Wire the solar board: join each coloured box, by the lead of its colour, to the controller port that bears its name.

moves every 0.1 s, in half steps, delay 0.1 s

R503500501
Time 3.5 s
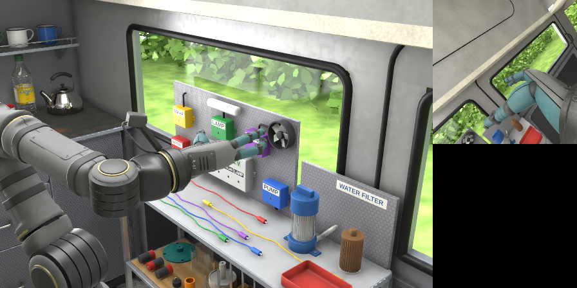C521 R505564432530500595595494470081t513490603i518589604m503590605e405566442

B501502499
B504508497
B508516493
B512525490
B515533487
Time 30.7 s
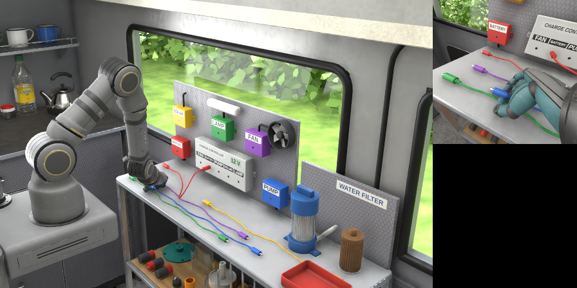C521 R445683620465584542577500564008t515525591i515553592m505537562e438570558

Rt500502500i501495500
Rt499499500i500499499
Rt500505498i501494497m500500499
Rt500511495i502489493m500500497
Rt501515493i503485491
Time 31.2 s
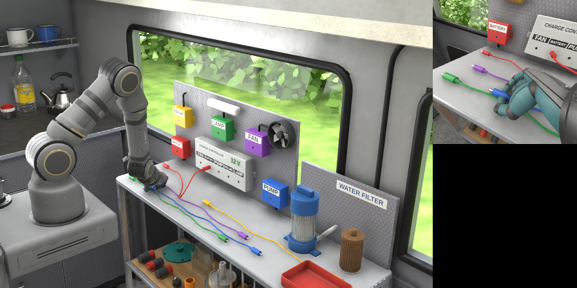C521 R445683620465584542577500564004t515526590i516549592m505537562e438570558

Rt501515493m500500497
R502502499m500500497
Rt501515492i503485491
Rm500500497
R501494497
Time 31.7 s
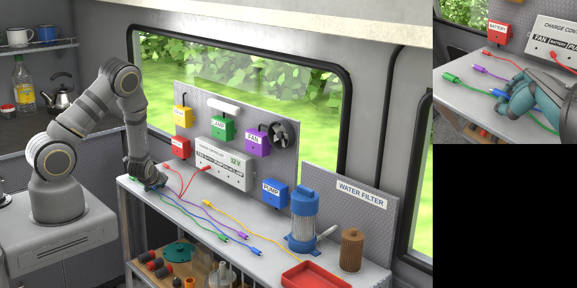C521 R445683620465584542577500564003t516527590i515548592m505537557e438570558

R500478496
R504460494500510500500t501516492m500500498
R510448494498528501500
R517444500497548503500
R523446504493566505500m500501499
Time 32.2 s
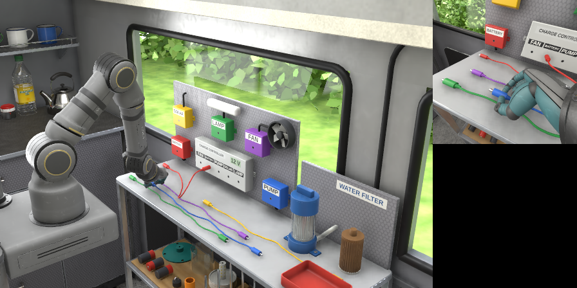C521 R446678619467584544581500559003t515527591i515547592m505537554e434566556

R528448506493576505500
R530450506493580505500
R533454502494582507500
R535456502497584508500
R536462499497584508500
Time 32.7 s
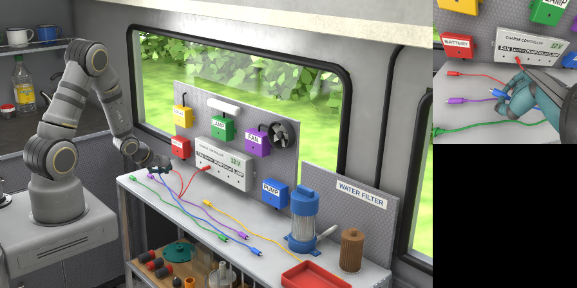C521 R452667620490585551599505511003t515527591i515547592m505538553e416557559

R538466494497584508500
R546474485497582508500
R556480478497584510500
R577490470497578510500
R606500463499570509500
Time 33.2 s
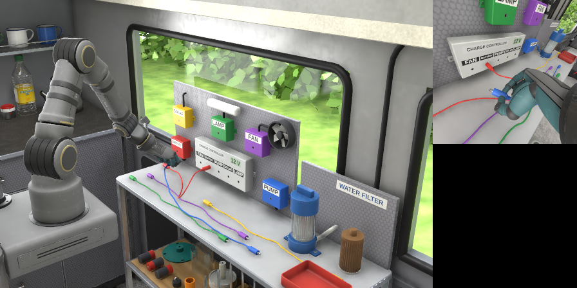C521 R462660619516586548587510452003t515527591i515547592m505538553e410557562

R623518463500554506500
R622538472501536504500
R599550485501520502500
R572552498
R544540502
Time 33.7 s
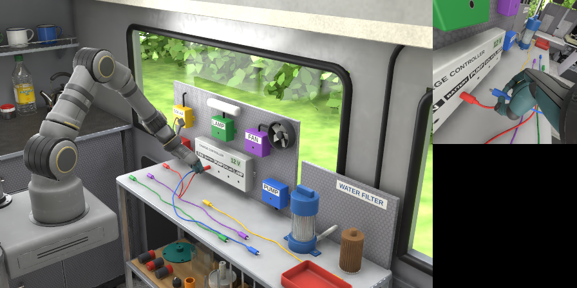C521 R485664613528587539563514424003t515527591i515547592m505538553e421566568

R522524502
hold
hold
hold
hold
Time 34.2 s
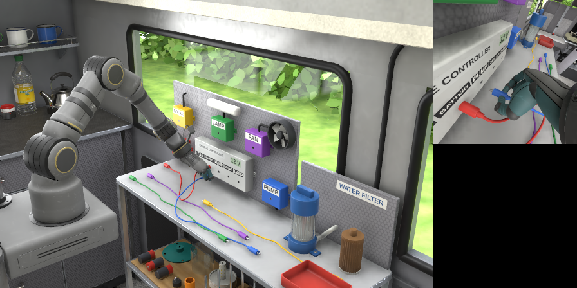C521 R491670613529587539562514423003t515527591i515547592m505538553e425571571

hold
R507496502505500496500
R514494503507502491500
R520494507509502490500
R521496511506502493500
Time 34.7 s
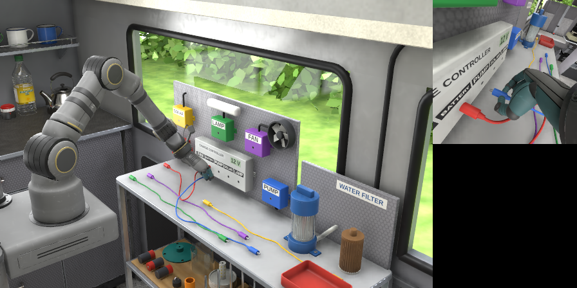C521 R492669614531586541562514423003t515527591i515547592m505538553e425571571

R522496513
R520498512
R514500509
R512500508
hold
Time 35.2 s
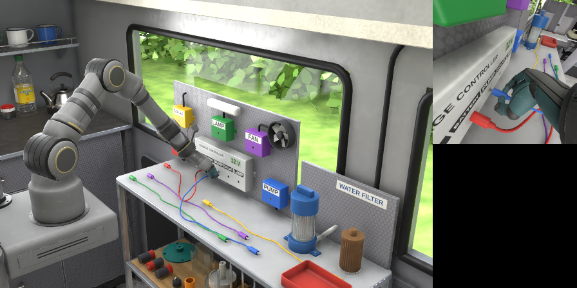C521 R496669616534584542562514423003t515527591i515548592m505538553e426573572

R506498504
hold
hold
hold
R504500505t503518489i504482487
